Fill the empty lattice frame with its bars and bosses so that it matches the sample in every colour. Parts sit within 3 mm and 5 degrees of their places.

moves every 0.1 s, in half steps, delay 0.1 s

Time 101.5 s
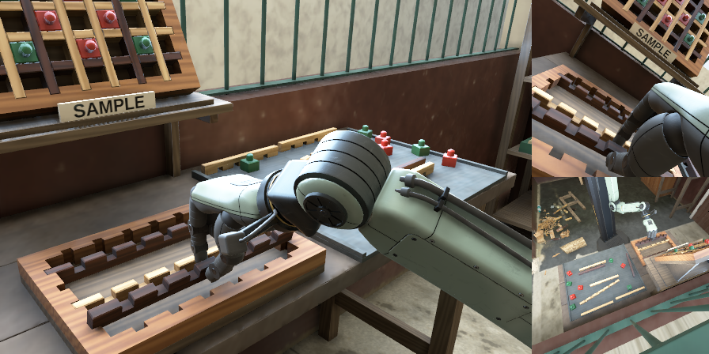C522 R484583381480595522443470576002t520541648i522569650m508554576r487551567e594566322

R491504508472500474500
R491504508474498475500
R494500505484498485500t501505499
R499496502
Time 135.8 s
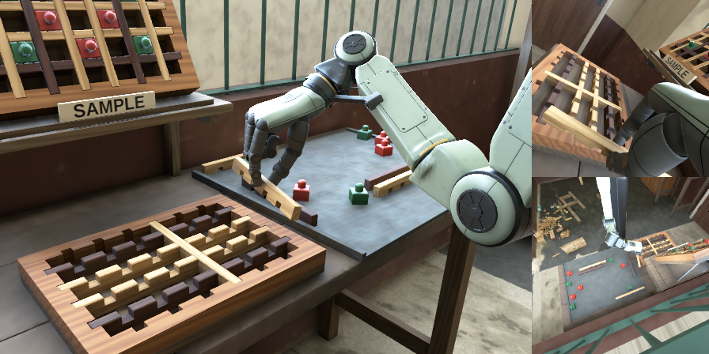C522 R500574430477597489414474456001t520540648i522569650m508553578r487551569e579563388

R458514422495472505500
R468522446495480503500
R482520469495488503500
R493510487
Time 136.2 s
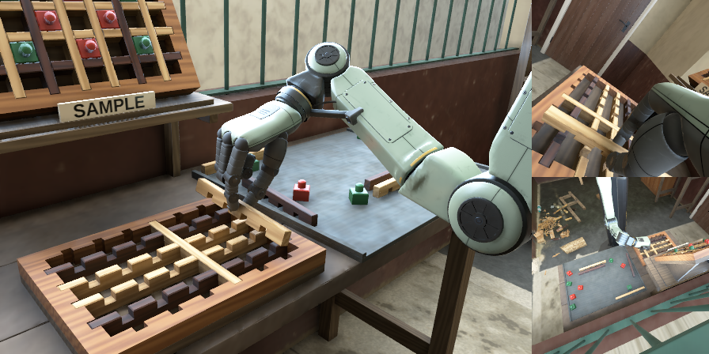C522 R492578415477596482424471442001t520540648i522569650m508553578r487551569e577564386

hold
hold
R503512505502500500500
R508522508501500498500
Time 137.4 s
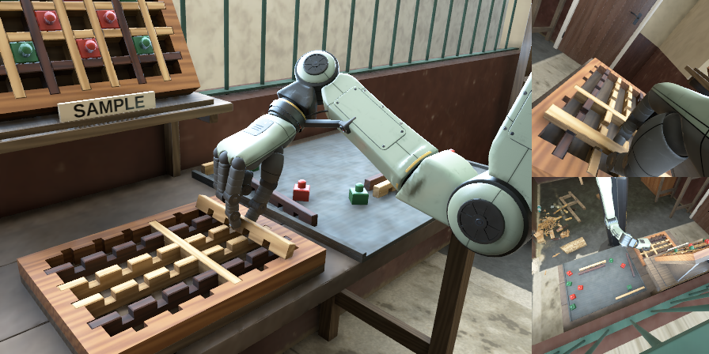C522 R493583415490599491422486439001t519540648i521569650m508553578r487551569e575563386

R492500494515500484500
R498498499
hold
hold
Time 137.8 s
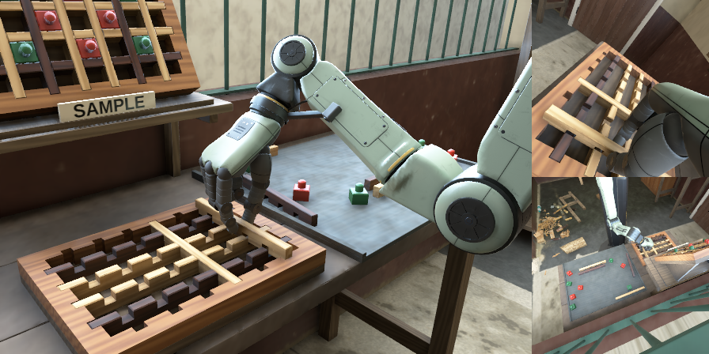C522 R492584414500600500421500438001t519540648i522569650m508553578r487551569e572563386

R500510500t501509498i501492498
R500520500t502514496i502487496
R502522500t502517495i503484494
R502518500i503483494m500501499r500500499
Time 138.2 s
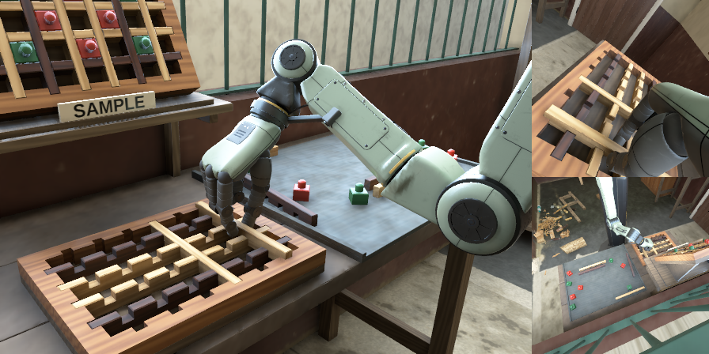C522 R492587414500600500421499438001t519541648i521569650m508553578r487551569e573563385

R500510500
Rm500501499
Rt502517495m500500499r499501499
hold
Rt502513497i502487496
Rt501504499i501496499r501499500
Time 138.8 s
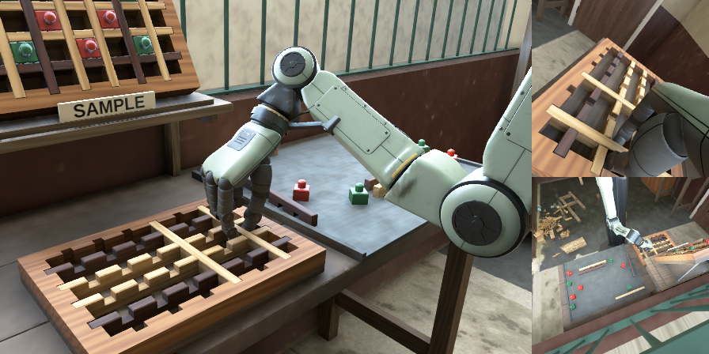C522 R493588414499600500421499438001t520541649i522569651m508554576r486552568e574563385

R500502500t500499500i500500499r501499501
Ri500501500m500500501
Rt500499500
R500498500i500501500
R500492500t500497500i499502500
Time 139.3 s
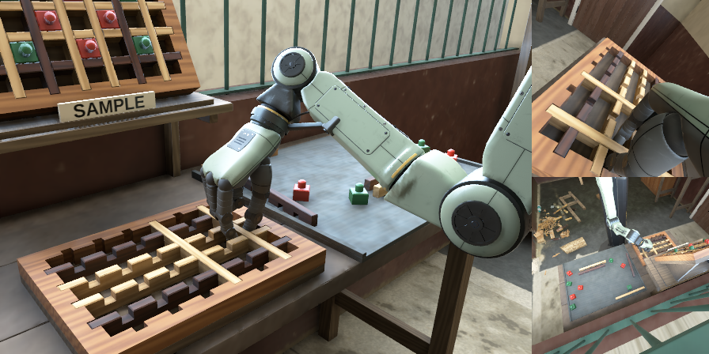C522 R493588414499600500421499438004t519539649i522571651m508554577r487551569e574563385

R502470501t500493499i498508499m500500502r500499503
R510450508500504500500t500492500i498509500m500501505r500499506
R532452527500516500500t500495500i499507500m500499508r500499506
R554464544500528500500t500499500m499499504r500499506
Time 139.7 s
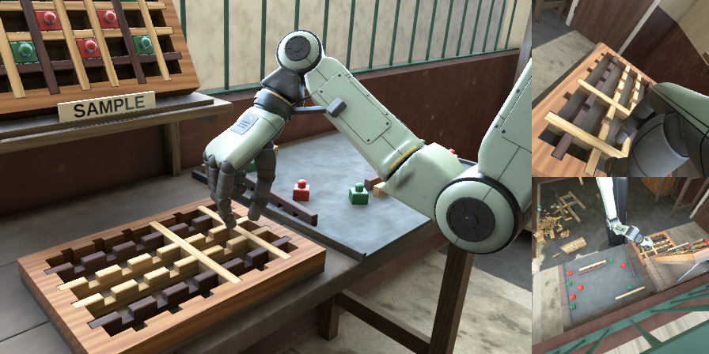C522 R496579417499600500418499443016t519532649i520580650m509554582r487550574e573563386

R567480551500534500500m499497506r500499505
R570492555500534498500m500499505r500499504
R570498555500536498500m500499504
R570502555500536498500m500501502
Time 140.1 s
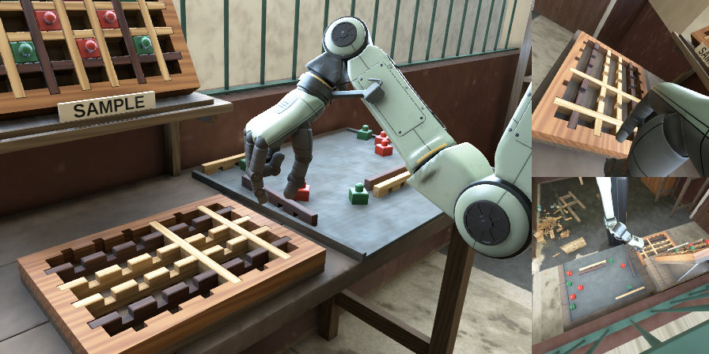C522 R511576429499600500406498467014t519532648i520580650m508552588r487549579e581564384

R570502555501534498500m500501502
R568502555501534498500
R568502555501536498500
R570500555501536498500
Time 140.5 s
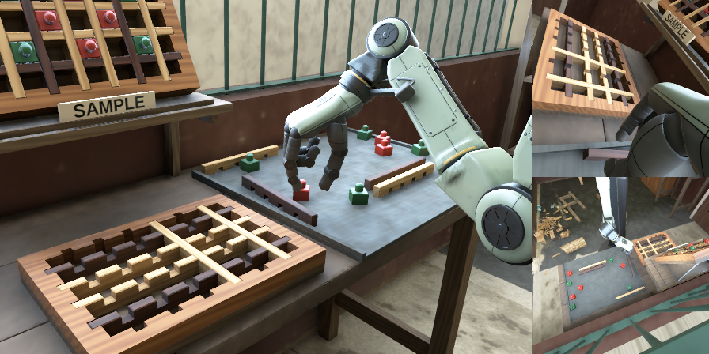C522 R526576441499600500400499493015t519532648i520580650m508552590r487549579e587565382

R570502555500534498500
R568502557500534498500
R568502557501536498500
R570500557501536498500
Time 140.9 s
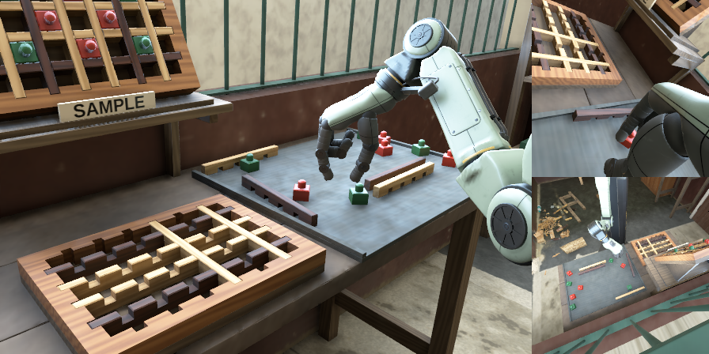C522 R542577453499600500402499520015t519532648i520580650m508553590r487549579e590565382

R570500555501534498500
R568500555501534498500
R568502557501536498500
R568502557501536498500
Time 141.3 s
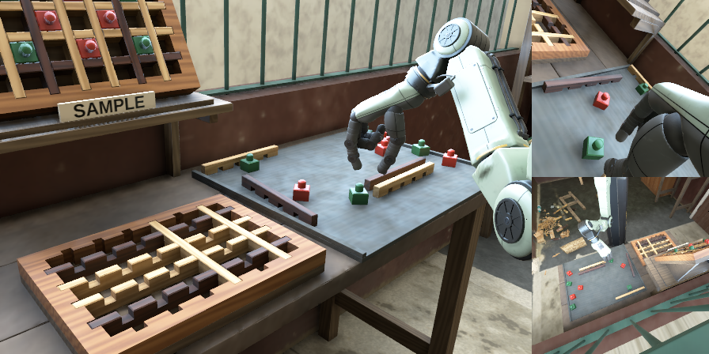C522 R557576466499600500411499546015t519532648i520580650m508553590r487549579e592565384

R570502555500536498500
R570504555500534498500
R566512556501534498500
R560518551501532498500
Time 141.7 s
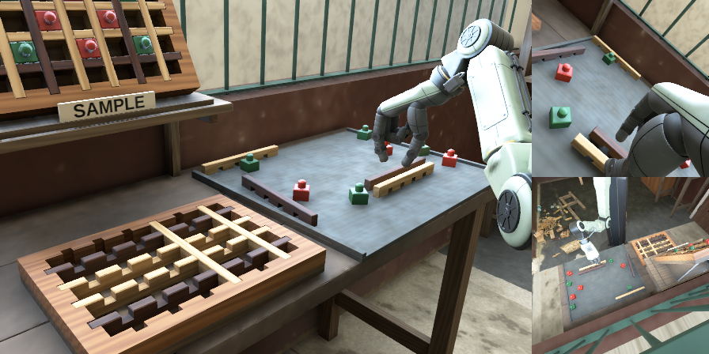C522 R572578478499600499427500568015t519532648i520580650m508553590r487549579e594564388

R544526536501522498500
R526530522501514498500
R513520509
R502508501502502500500
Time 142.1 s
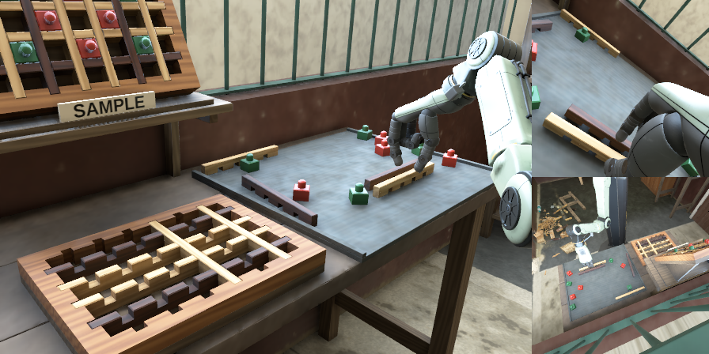C522 R579583483500600499435500576015t519532648i520580650m508553590r487549579e595564388

R500502500
hold
hold
hold
R500514500t500503501i500495500
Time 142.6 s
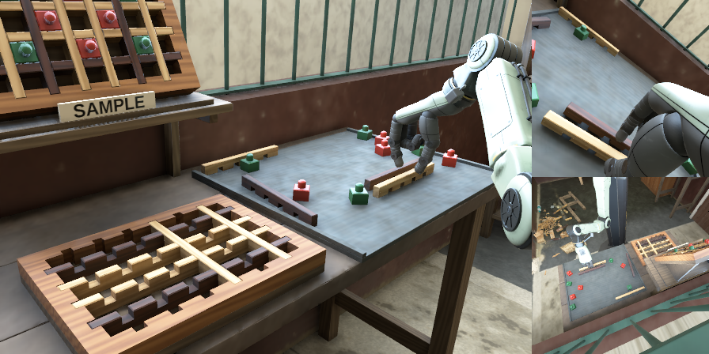C522 R579583483500600500435500576015t519532648i520580650m508553590r487549579e595565387

R500528498t500504500i501494500
R500528498t500505500i501493500
R500518500t500505500i501493500
R500508500t500504500i501494500
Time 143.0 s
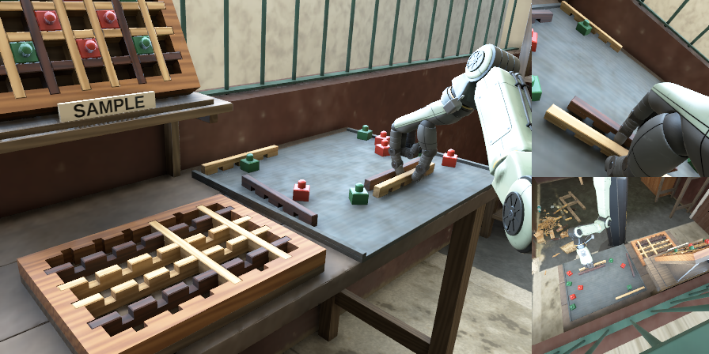C522 R579588483500600500435500576006t519537649i521573651m508553590r487549579e595565385

R500502500t500504500i501493500
Rt500501500i500498500
Rt500504499i500495498m500500499
Rt501507498i501493497m500499496r500500496
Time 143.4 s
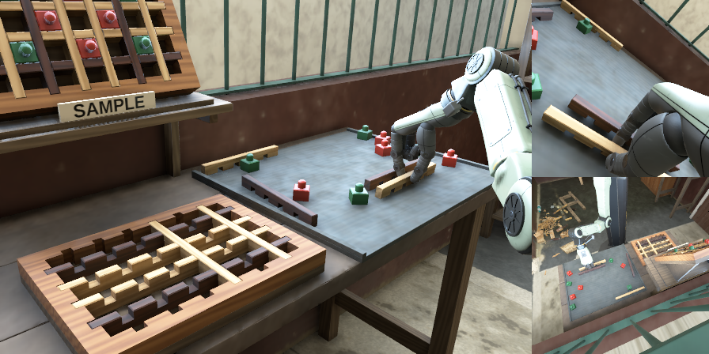C522 R579589483500600500435500576003t519539649i521570651m508553590r487549579e595565385

hold
Rt501508498i501492498m500500496
Rm500500496r500500497
Rm500500496r500500497
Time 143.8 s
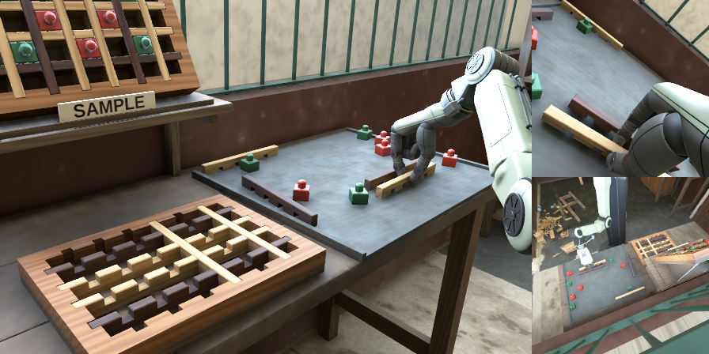C522 R579589483500600500435500576001t519540649i521569651m508552584r487549575e595565385

Rm500500496r500500497
Rm500500496r500501497
hold
Rm500501497r500501498
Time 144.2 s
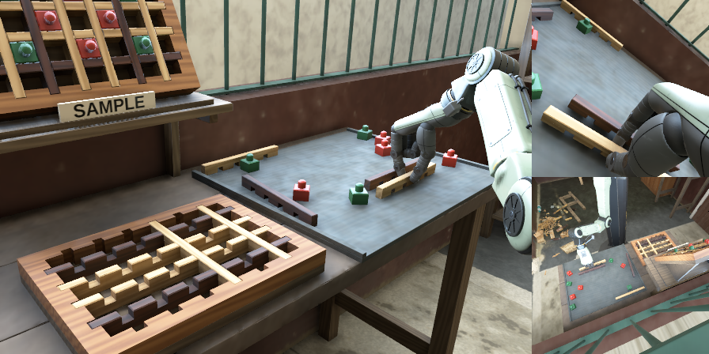C522 R579589483500600500435500576001t519540649i522569651m508552579r487550571e595565385

hold
R500496500r499501499
R500488500
R500466500
R500444500
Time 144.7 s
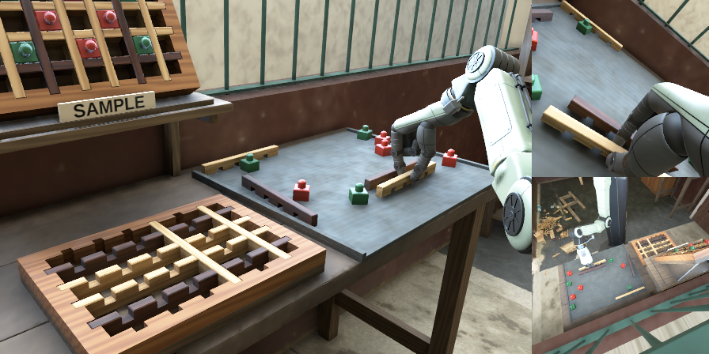C522 R579587483500600500435500576002t519540649i522569651m508553578r486551570e595565386

R500434500
R500440500
R500464500
R500488500
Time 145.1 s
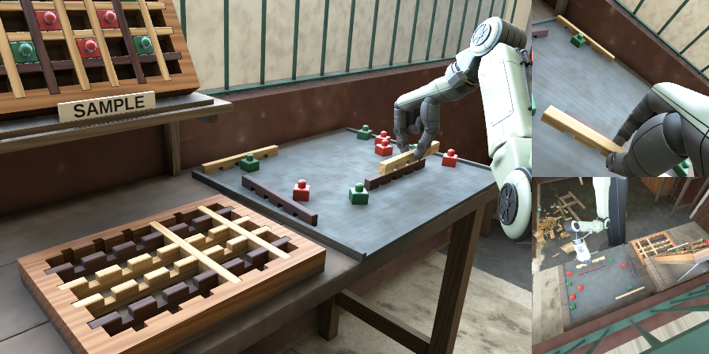C522 R579573483500600501435499576002t519540649i522569651m508553578r486551569e595563392

hold
hold
hold
hold
R479500483500490500500
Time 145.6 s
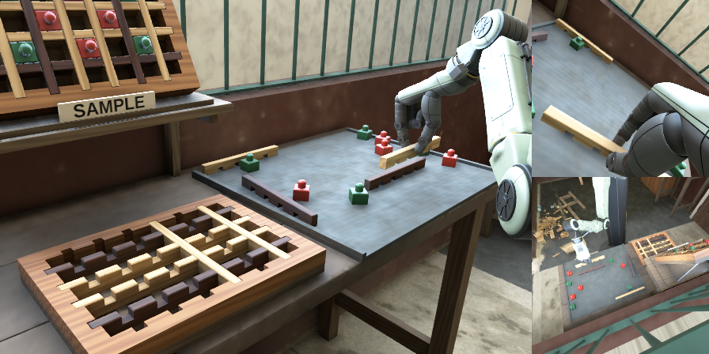C522 R579573483500600500435500576002t519540649i522569651m508553578r486551569e596563392

R456500464502482501500
R438500450503476503500
R427502440503472503500
R424502435503470503500
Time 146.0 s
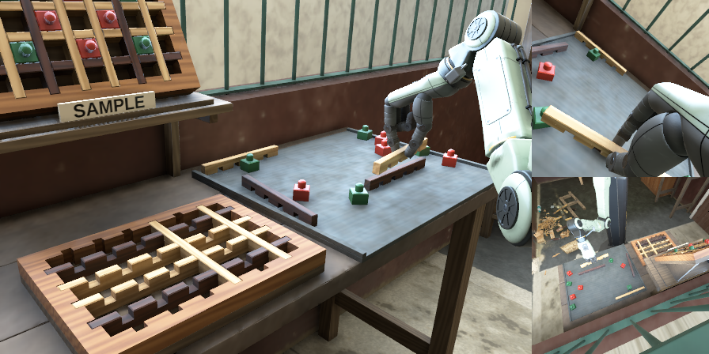C522 R568573475499600502425498566002t519540649i522569651m508553578r486551569e593565385

R424500435501470506500
R422500435501470506500
R422502435501468506500
R422502435501468506500
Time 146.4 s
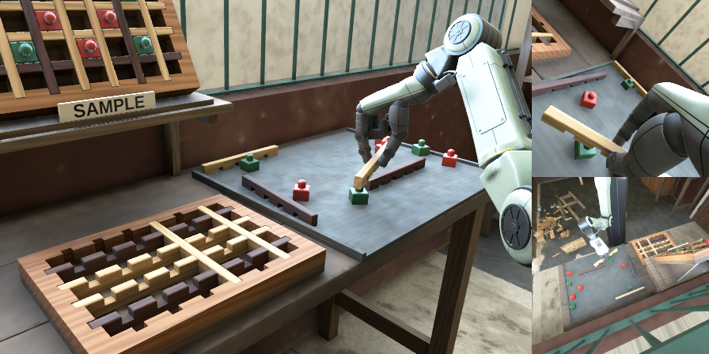C522 R551573460495600503412494547002t519540649i522569651m508553578r486551569e592566377

R424500437500470506500
R424500437500470508500
R422500435500468508500
R422500435500468506500
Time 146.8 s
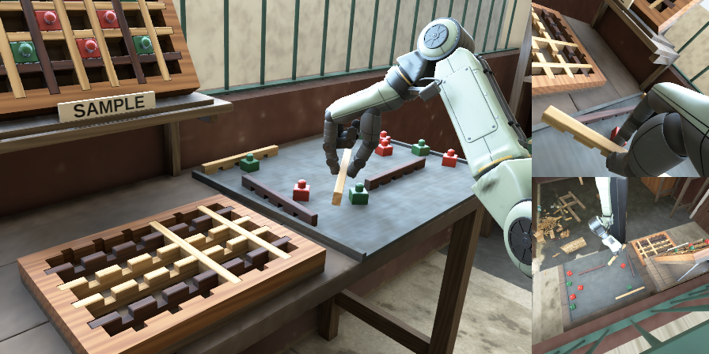C522 R534574446491600503403490524002t519540649i522569651m508553578r486551569e591566373

R422500437500470508500
R422500437498470509500
R422500435498468507500
R420500438498468509500
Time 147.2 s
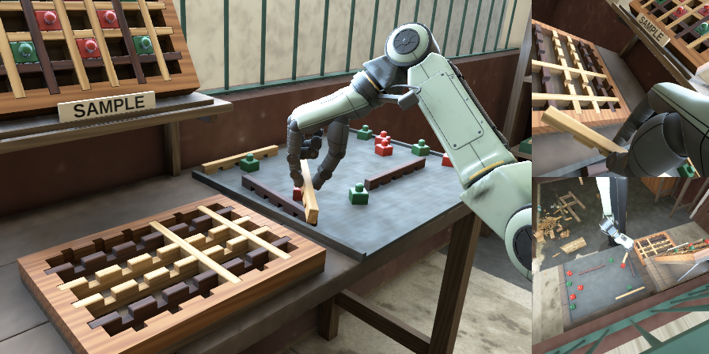C522 R516574431487599500401487501002t519540649i522569651m508553578r486551569e590566373

R420502438498470509500
R422500437498470507500
R422500437498470507500
R420500438498470509500
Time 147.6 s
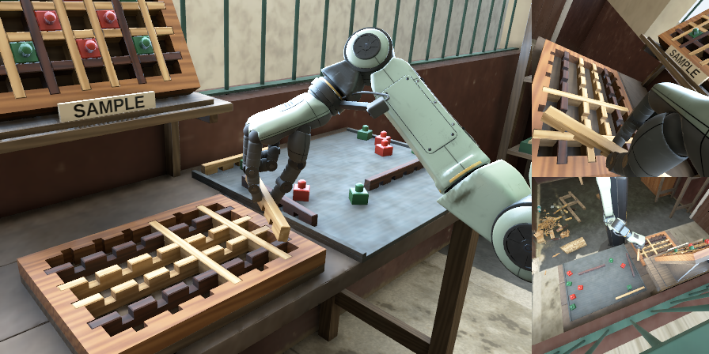C522 R498574416483598496404483477002t519540649i522569651m508553578r486551570e585566376

R420500438498468509500
R420500438496468507500
R421500440496470507500
R423504441496472507500
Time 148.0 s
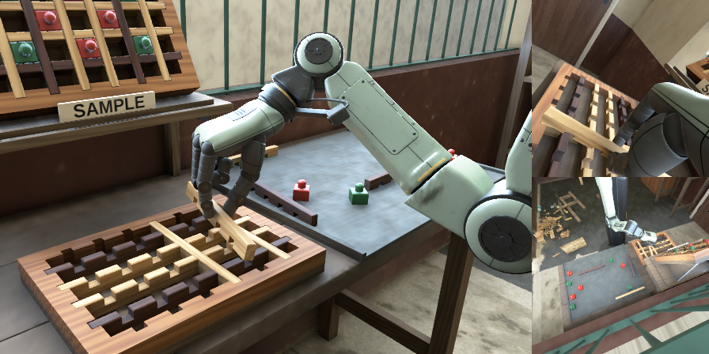C522 R481574402481598490413478455002t519540649i522569651m508553578r486551570e575564381

R428510444495474505500
R446518458497480505500
R465520476499488504500
R485514489499494502500
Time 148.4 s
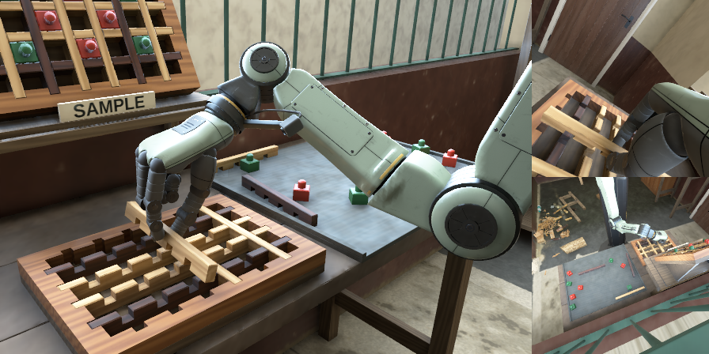C522 R467578391480597485423475441002t519540649i522569651m508553578r486551570e567562382

hold
hold
hold
hold
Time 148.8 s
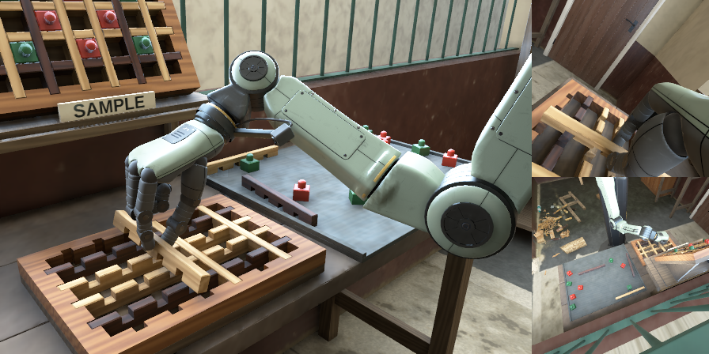C522 R466579390480597484424474440002t519540649i522569651m508553578r486551570e567562382

R501504504499502502500
R502508508499502504500
R504510507
R508512506
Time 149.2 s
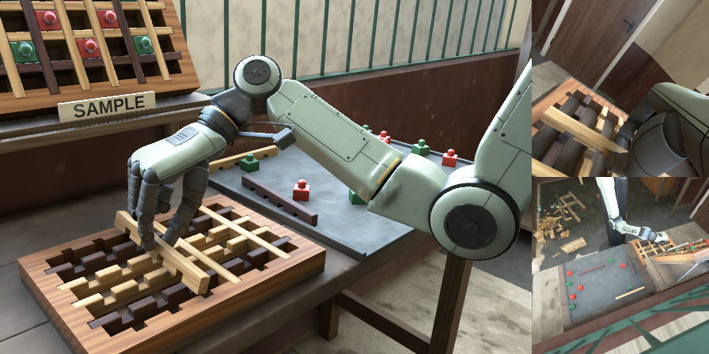C522 R466580391478596484424472441002t519540649i522569651m508553578r486551570e568562382

R509508502
R507504496
R506504499498500499500
R503506503499500494500
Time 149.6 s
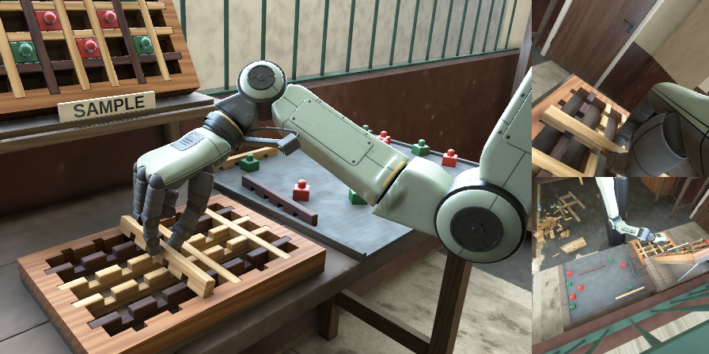C522 R468582391478596483424472441002t519540649i521569651m508553578r486551570e570563381

R499506502509500485500
R493504498519500477500
R490504494524500473500
R490504492524500473500
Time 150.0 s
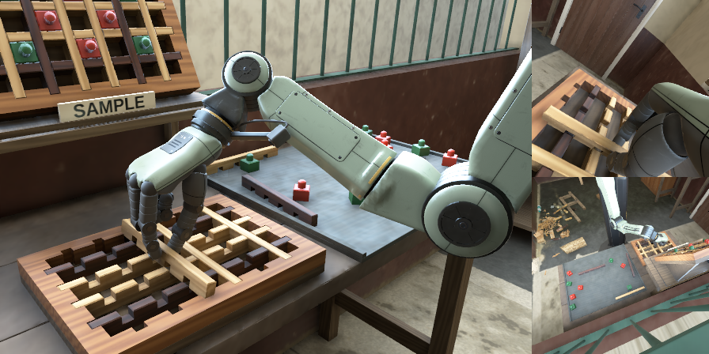C522 R467583391493600494421491439001t519540649i521569651m508553578r486551570e563561382

R493500496515500484500
hold
hold
hold
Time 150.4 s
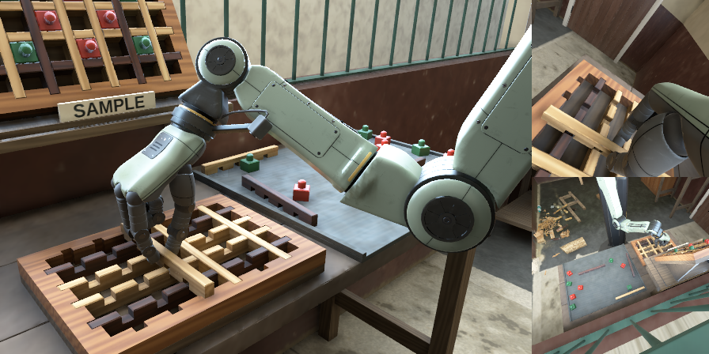C522 R467583391501600501421501439001t519540649i521569651m508553578r486551570e560560382

R500508500t501509498i501491497
R500518500t502514496i503486495
R500520500t502517495i503483494r500501499
R500518500i503482494m500501499
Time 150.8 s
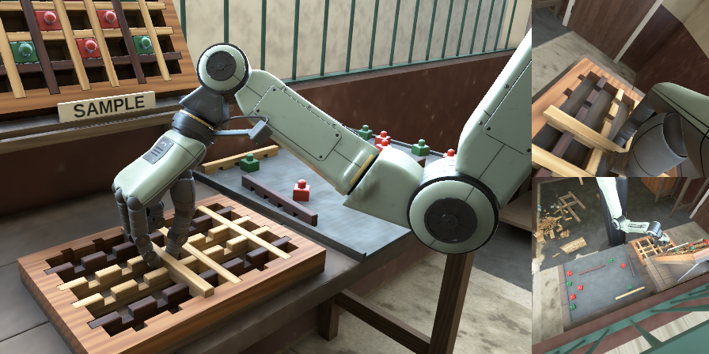C522 R467586391500600501421501439001t520541649i522568651m508553578r486551569e561560382

R500510500t502517495m500501498r500501498
R500504500
hold
hold
Rt501509498i501491497
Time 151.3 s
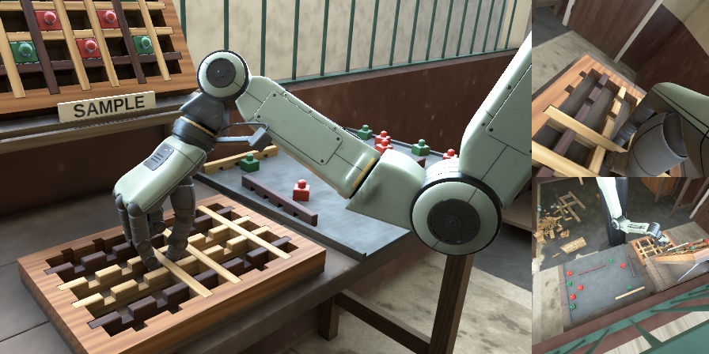C522 R467587391500600501421501439002t520539649i522568651m508554576r486552567e561560382

R498500500t499500500i500499500
Rt500499500i500501500
hold
R500498502t500500499i500501500
R500492502t500500499i500501500
R503470503500502500500t500496500i499505500m500500501r500500501
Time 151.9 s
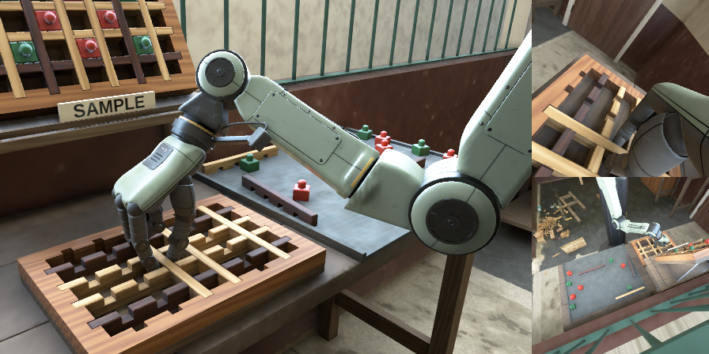C522 R466587391500600501421501439005t519538649i522570651m508554576r486552567e561560382

R511452510500504500500t500492500i499511499m500501504r500498505
R535454530500514500500i498511498m500498508r500499506
R559466553500524500500t500497500i499506499m500498509r500499506
R572482564498528500500r501499506
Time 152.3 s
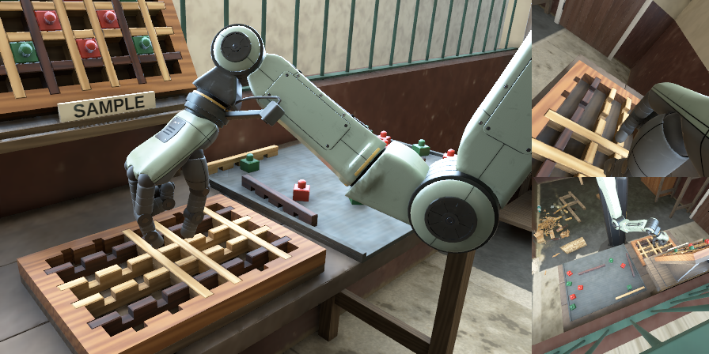C522 R474577398500600501415500448016t519531649i520581649m508553584r486550573e564561383

R575494568500528498500t500501500r501499505
R573500568500530498500t500501500m499500503r500498504
R573502568500530498500i500499500
R575502570501530498500m500500503
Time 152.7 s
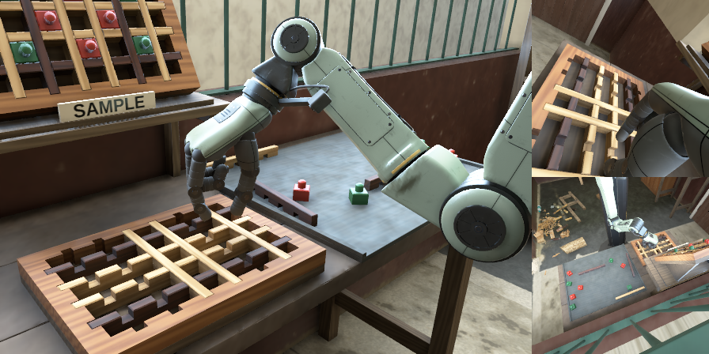C522 R490576413499600500405499468015t519532649i520581650m508552588r486548579e575564382

R575502570501530498500r500500501
R575502570500530498500
R575502570500530498500
R575502570501530498500
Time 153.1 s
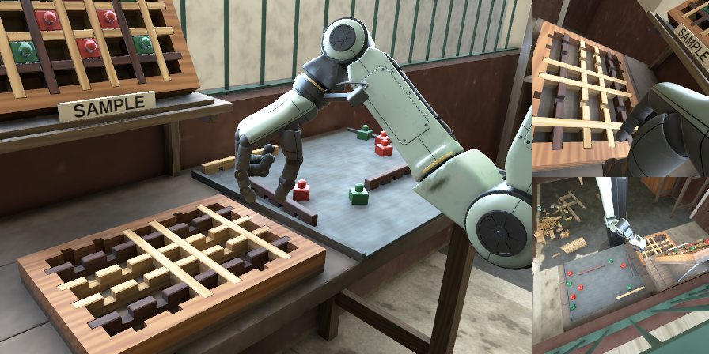C522 R507576429499600499400499491015t519532649i520580650m508552589r486548580e583565380

R575502568501530498500
R575502568501530498500
R575500570501530498500
R573500570501530498500
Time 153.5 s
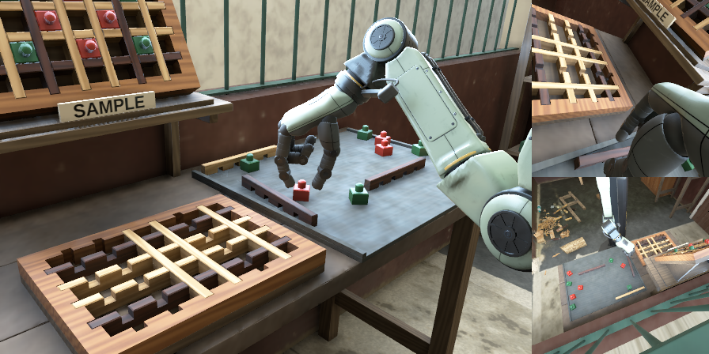C522 R524576444499600499401499514015t519532649i520580650m508552589r486548580e587565380

R573502570501530498500
R575502570501530498500
R575502570500530498500
R575500570500532498500
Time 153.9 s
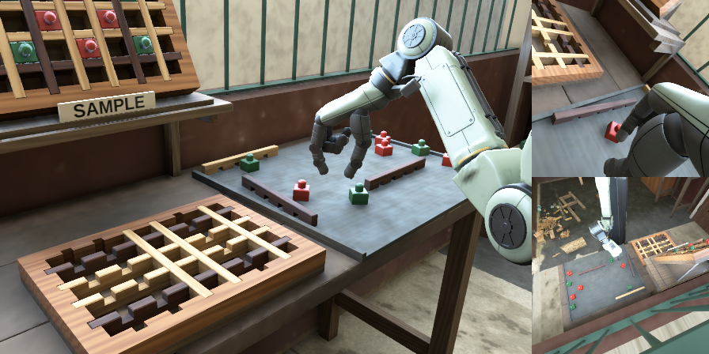C522 R540576459499600499407499536015t519532649i520580650m508552589r486548580e589565383

R573500570501532498500
R573502570501530498500
R575502570501530498500
R575502570501530498500
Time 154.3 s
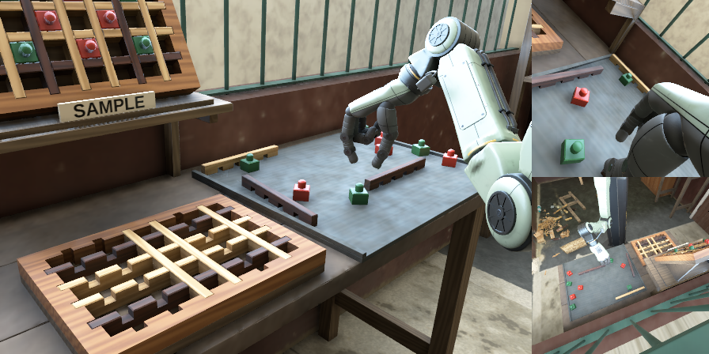C522 R557576475499600499418500557015t519532649i520580650m508552589r486548580e591564389

R573504570501530498500
R571510567501530498500
R565518562502526500500
R546526544502518500500
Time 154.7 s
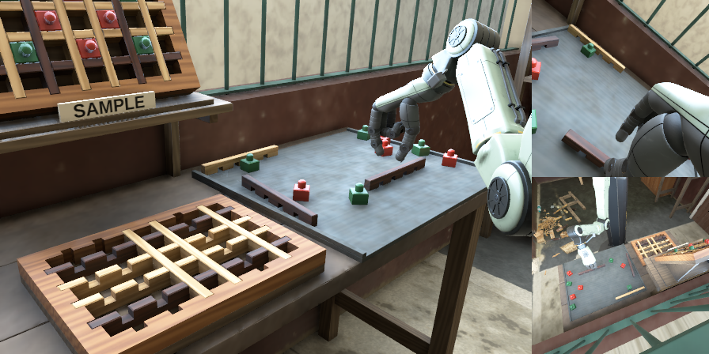C522 R572579489499600499432500573015t519532649i520580650m508552589r486548580e594563395

R527530524501512498500
R511522510
hold
hold
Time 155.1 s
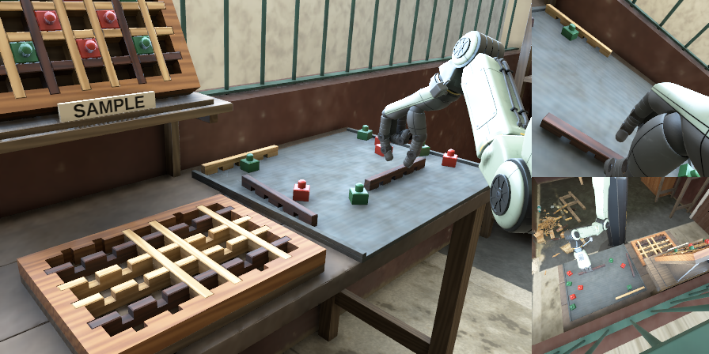C522 R576583492500600499436500577015t519532649i520580650m508552589r486548580e595563395

hold
R502514500t500503500i500498500
R502528500t500505500i500496500
R502528500t500505500
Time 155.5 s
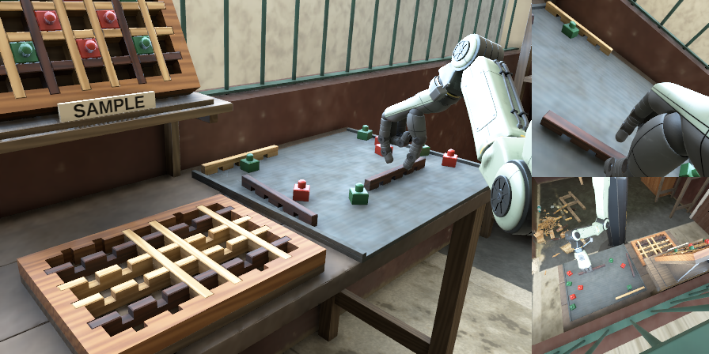C522 R576586492500600500436500577011t519535649i520578650m508552589r486548580e595563394

R502520500t500504500i501496500
R500510500t500504500i501496500
Rt500504500i501496500
Rt500504500i500496500
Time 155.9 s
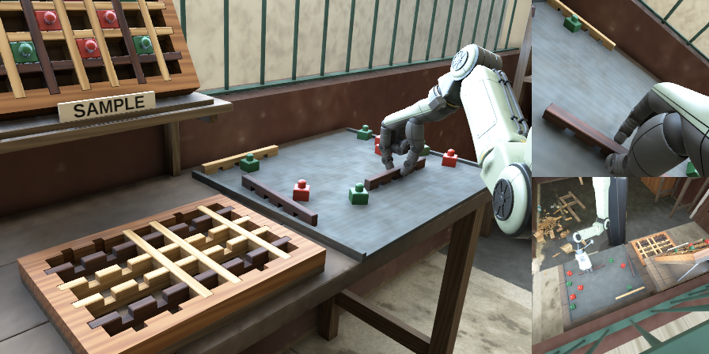C522 R576589492500600500436500577004t520540649i522573650m508552589r486548580e595563393

Rt500504500i500496500
Rt499500500i500496500
Rt500503499i500498499r500500499
R500498500t501507498i501495498m500500496r500500497
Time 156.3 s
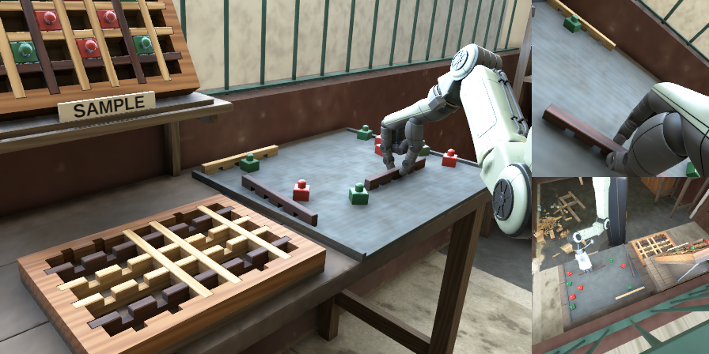C522 R576589492500600500436500577002t519541649i521571650m508552589r486548580e595563393

R500490500r500500496
R500466500t501507498i501494498m500500496
R497444495500498502500m500500496r500500497
R473442474502488501500m500500496r500500497
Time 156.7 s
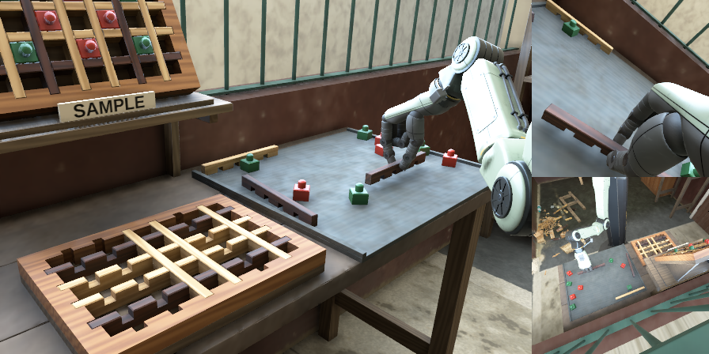C522 R576582492500600500436500576000t520542648i521571650m508552585r486548575e595563395

R449450453503476503500m500500496r500500497
R435470438503468505500m500500496r500501497
R427486432503464505500
R425498430503464505500i501494499m500501497r500501497
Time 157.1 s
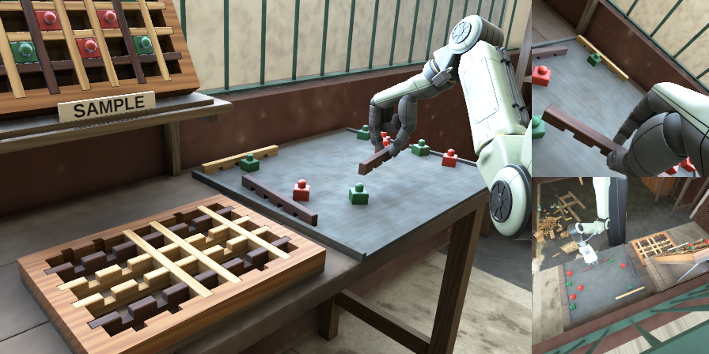C522 R562574479497600503420495560000t520542648i521571650m508553580r486549572e593564390

R427500430501464506500
R426502428502464508500
R425502430502464508500r500501499
R425500430500462508500
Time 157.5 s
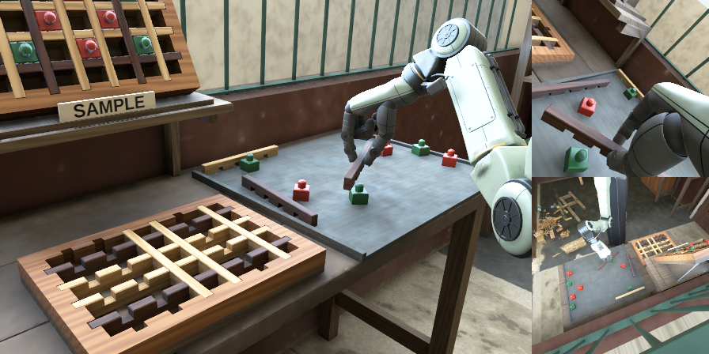C522 R546574464492600505407491536001t520542648i522571650m508554578r486550569e591565383

R425500430500462508500
R425500432500464508500
R427502430498464509500
R427502430498464509500
